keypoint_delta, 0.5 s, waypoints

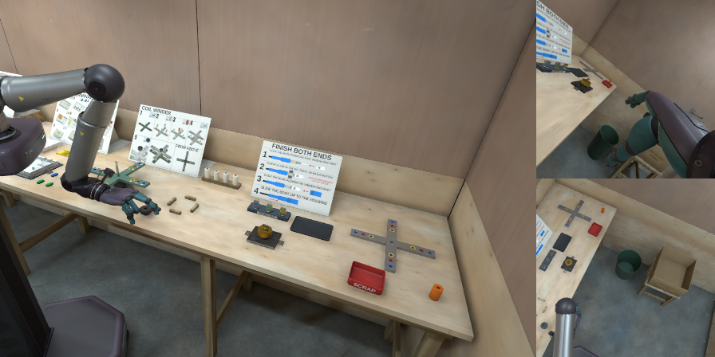R -365 638 823, 56 82 -11, 80 -58 -16, 96, tips 15 -12 123, 23 106 124, 6 106 125, -10 40 67, -22 39 60. Base. Camera 786, 3 50 87, 100 -7 0

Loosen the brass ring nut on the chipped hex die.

R500500500501500500501500500t500500500i500500500r500500500l500500500 B559379599
